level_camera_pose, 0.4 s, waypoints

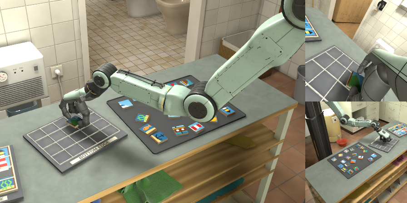R -258 842 1071, -7 99 -10, -80 0 59, 26, tips 22 25 129, 22 86 131, 8 54 76, -14 51 67. Base. Camera 891, 2 57 82, 100 -4 0
R435711518493599490420500559026t500500500i500500500m500500500r500500500 B500500500

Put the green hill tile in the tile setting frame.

R418712503492599490426500567011t500509497i501491497m500499501
